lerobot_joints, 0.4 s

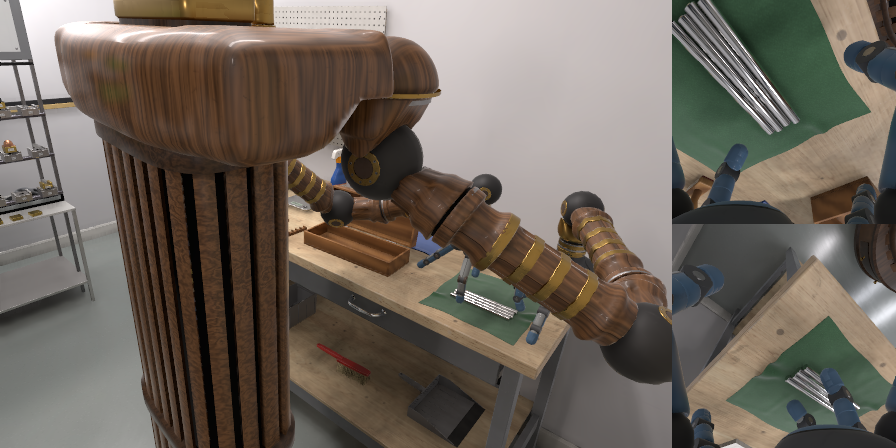R joints 76 64 -92 114 65 -98 -57, 575 -407 102, 0 0 -100, -7 100 0, 140, tips 0 -84 179, 146 0 157, 0 76 179, -146 0 157. L joints -3 45 -56 87 39 -111 82, 604 -163 75, 0 0 -100, -96 -28 0, 139, tips 0 84 179, 146 0 158, 0 -75 179, -146 0 158. Torso joints 464. Base. Camera -436 -684 724, 64 66 -40, 73 -69 3
{"right_j1.pos": 75.8, "right_j2.pos": 64.2, "right_j3.pos": -92.4, "right_j4.pos": 114.0, "right_j5.pos": 65.1, "right_j6.pos": -98.1, "right_j7.pos": -56.9, "right_grip.pos": 72, "right_thumb_x.pos": 0.0, "right_thumb_y.pos": -83.8, "right_thumb_z.pos": 179.2, "right_index_x.pos": 145.7, "right_index_y.pos": 0.0, "right_index_z.pos": 157.3, "right_middle_x.pos": 0.0, "right_middle_y.pos": 75.7, "right_middle_z.pos": 179.2, "right_ring_x.pos": -145.7, "right_ring_y.pos": -0.1, "right_ring_z.pos": 157.3, "left_j1.pos": -2.8, "left_j2.pos": 45.2, "left_j3.pos": -56.4, "left_j4.pos": 87.0, "left_j5.pos": 39.0, "left_j6.pos": -110.7, "left_j7.pos": 81.8, "left_grip.pos": 71, "left_thumb_x.pos": 0.0, "left_thumb_y.pos": 83.6, "left_thumb_z.pos": 179.0, "left_index_x.pos": 146.0, "left_index_y.pos": 0.0, "left_index_z.pos": 157.7, "left_middle_x.pos": 0.0, "left_middle_y.pos": -75.0, "left_middle_z.pos": 178.9, "left_ring_x.pos": -145.6, "left_ring_y.pos": 0.0, "left_ring_z.pos": 158.0, "t1.pos": 463.9, "forward.pos": 0.0, "left.pos": 0.0, "turn_left.pos": 0.0}

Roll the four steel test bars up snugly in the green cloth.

{"right_j1.pos": 75.1, "right_j2.pos": 62.7, "right_j3.pos": -94.2, "right_j4.pos": 116.5, "right_j5.pos": 63.4, "right_j6.pos": -98.3, "right_j7.pos": -53.9, "right_grip.pos": 56, "right_thumb_x.pos": 0.0, "right_thumb_y.pos": -70.4, "right_thumb_z.pos": 179.2, "right_index_x.pos": 145.4, "right_index_y.pos": 0.0, "right_index_z.pos": 157.8, "right_middle_x.pos": 0.0, "right_middle_y.pos": 57.0, "right_middle_z.pos": 179.2, "right_ring_x.pos": -145.4, "right_ring_y.pos": -0.1, "right_ring_z.pos": 157.8, "left_j1.pos": 6.4, "left_j2.pos": 53.1, "left_j3.pos": -74.3, "left_j4.pos": 92.7, "left_j5.pos": 52.3, "left_j6.pos": -104.3, "left_j7.pos": 58.6, "left_grip.pos": 56, "left_thumb_x.pos": 0.0, "left_thumb_y.pos": 70.3, "left_thumb_z.pos": 179.0, "left_index_x.pos": 146.0, "left_index_y.pos": 0.0, "left_index_z.pos": 157.8, "left_middle_x.pos": 0.0, "left_middle_y.pos": -55.6, "left_middle_z.pos": 178.8, "left_ring_x.pos": -145.5, "left_ring_y.pos": 0.0, "left_ring_z.pos": 157.0, "t1.pos": 464.4, "forward.pos": 0.0, "left.pos": 0.0, "turn_left.pos": 0.0}
